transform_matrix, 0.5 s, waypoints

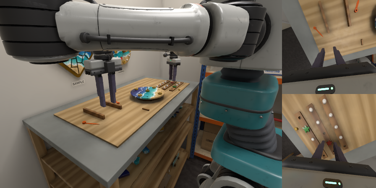R 533 -426 55, 0 1 -100, 89 -46 0, 39. L 419 284 121, 0 0 -100, -2 -100 0, 37. Base. Camera -15 566 334, 63 -69 -35, -75 -67 -2
right matrix: 0.463 0.887 0.001 0.533 0.887 -0.463 0.009 -0.426 0.009 -0.003 -1.000 0.055; gripper: 0.039
left matrix: 1.000 -0.016 0.003 0.419 -0.016 -1.000 0.000 0.284 0.003 -0.001 -1.000 0.121; gripper: 0.037
base: 0.000 0.000 0.000

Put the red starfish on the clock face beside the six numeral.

right matrix: 0.467 0.884 -0.002 0.533 0.884 -0.467 0.001 -0.429 0.000 -0.002 -1.000 0.045
left matrix: 1.000 -0.016 0.002 0.420 -0.016 -1.000 0.001 0.285 0.002 -0.001 -1.000 0.121
